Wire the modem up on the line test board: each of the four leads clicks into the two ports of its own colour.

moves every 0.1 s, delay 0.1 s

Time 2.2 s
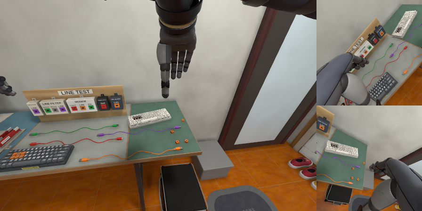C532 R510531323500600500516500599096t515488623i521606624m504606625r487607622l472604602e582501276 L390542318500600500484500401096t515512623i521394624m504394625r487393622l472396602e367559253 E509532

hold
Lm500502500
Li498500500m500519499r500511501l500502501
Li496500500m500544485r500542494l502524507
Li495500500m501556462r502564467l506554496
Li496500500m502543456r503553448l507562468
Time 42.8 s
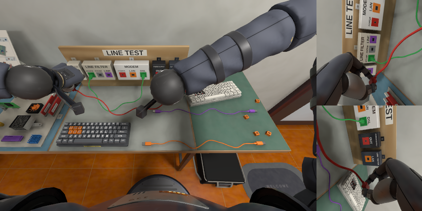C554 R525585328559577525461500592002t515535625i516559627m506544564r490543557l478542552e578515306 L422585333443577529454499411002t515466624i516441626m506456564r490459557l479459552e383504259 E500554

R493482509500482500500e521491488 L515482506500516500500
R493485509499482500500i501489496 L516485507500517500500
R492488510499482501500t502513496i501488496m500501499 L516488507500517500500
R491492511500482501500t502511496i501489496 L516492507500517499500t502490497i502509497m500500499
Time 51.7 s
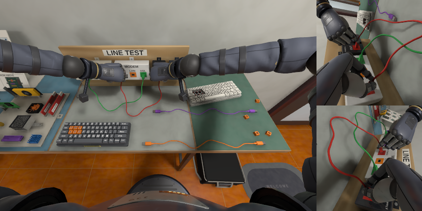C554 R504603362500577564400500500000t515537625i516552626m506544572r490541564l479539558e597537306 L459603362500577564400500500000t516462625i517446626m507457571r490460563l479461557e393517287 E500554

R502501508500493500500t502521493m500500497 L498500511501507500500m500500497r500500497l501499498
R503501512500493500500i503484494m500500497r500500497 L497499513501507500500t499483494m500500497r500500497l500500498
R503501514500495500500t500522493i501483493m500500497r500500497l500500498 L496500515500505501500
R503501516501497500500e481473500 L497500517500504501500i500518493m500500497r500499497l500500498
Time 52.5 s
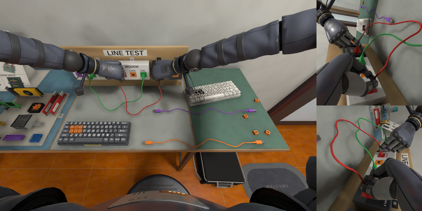C554 R505603367491577563401499487000t523542625i525557627m507544565r491541557l479539553e588520307 L458602366509577563401501513000t521460624i519445627m507457564r491459557l479460552e398514292 E500554

L501505515
R500505513 L498505514m500499499r500498499l500499499
R501505513r500501499l500501499 L497505514
hold
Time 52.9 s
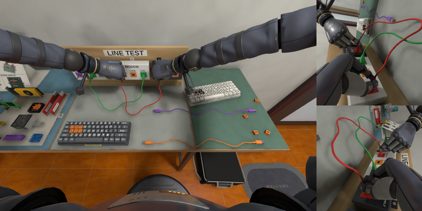C554 R505603367492577563401500488000t524542625i525557627m507545563r490542557l479540552e588521308 L459602367508577563401500513000t521460624i519445627m507456563r490458556l478458552e399514293 E500554

hold
R500504512
R499503511
R499503512
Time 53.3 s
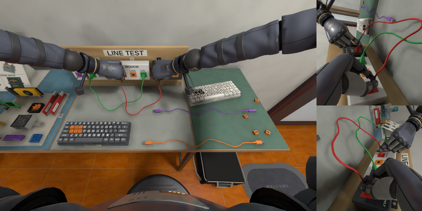C554 R505603367492577563401500488000t523542625i525557627m507545563r490543556l478541551e588521308 L459602366509577563401500513000t522460624i519445627m507455562r490457556l478458551e398514292 E500554

R500502514
R500502515
hold
R499501514
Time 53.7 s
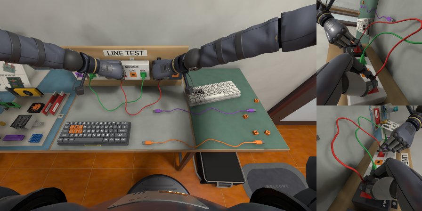C554 R505603367492577563401500488000t524542625i525557627m507545563r490543556l478541551e587520308 L459602366509577563401500513000t521460624i519445627m507455562r490457556l478458551e399514293 E500554

hold
R498501515
hold
R498501513
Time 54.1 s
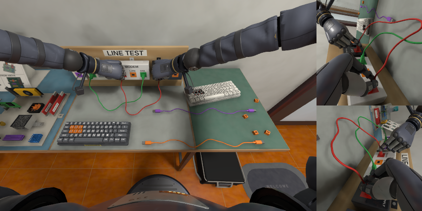C554 R505603367492577563401500488000t525541625i525556627m507545563r490543556l478541551e586519308 L459602366508577563401500513000t522460624i519445627m507455562r490457556l478458551e398514292 E500554

R499502513
hold
hold
R495505506500503500500t493515495i494481493l500500501 L499505510501496500500t495487495i500517493m500500501r500500501
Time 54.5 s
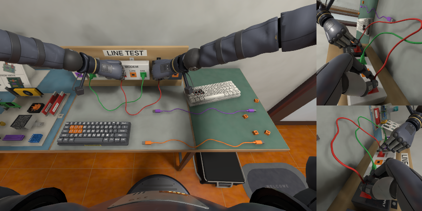C554 R505603367492577563401500488000t525541625i525556627m507545563r490543556l478541551e586519307 L459602366508577563401500513000t522460624i519445627m507455562r490457556l478458551e398514292 E500554

R496505504501507500500t491503498i493490496m500499505r500500503l501499502e534557504 L500506506501492500500t494497498i499507497m500501505r500501502l501502503
R500503505501509501500t492492499i495505499m500500506r500498508l501499505e523544501 L502506502501491500500t494509500i498494499m500503508r500502505l501502506
R501500505501507500500t494488499i498514500m500498508r500498508l501498507 L501504501501493501500t496512500i498488499m500501507r500502509l501502507
R500500505501505500500t494488498i497516498m500499507r500499504 L500503500500496501500t496512500i498486499m500500506l500501505
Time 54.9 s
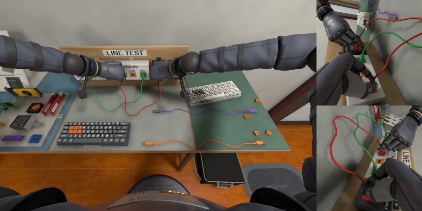C554 R504603364498577563400500497000t520536625i517554626m507544568r490541561l479540554e596535307 L459603364502577564400500503000t518465624i517444626m507457568r490459559l479460555e395515289 E500554

R500501503t494489498i497514497m500500505r500500502l500499504 L500502499500498500500i497488499m500498504l500501504
Rt498496499i499504499m500500502r500500502 Lt499502500i499496500m500500502r500500502l500500502
Rt500500501i500499501m500500501l500500501 Li499500500m500500502l500500501
Rt501502501 Li500502501
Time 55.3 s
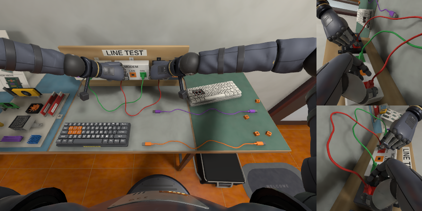C554 R504603365500577564400500500017t514525623i515570624m507543574r490541565l479539559e597538306 L459603363500576564400500500016t515474624i515431625m507456573r490459566l479461560e394516288 E500554

Li500502500
hold
L500496499
L500487495
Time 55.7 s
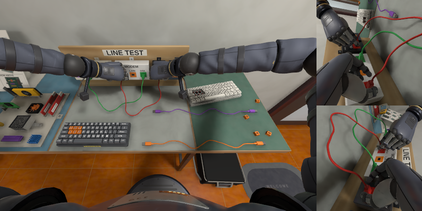C554 R504604365500577564400500500014t515527624i515567626m507543574r490541566l479539560e597538306 L459603363500577564400500500014t515474625i515433625m507456574r490459566l478461560e394516287 E500554

L501476489
L501467483
L501462479
L501461475
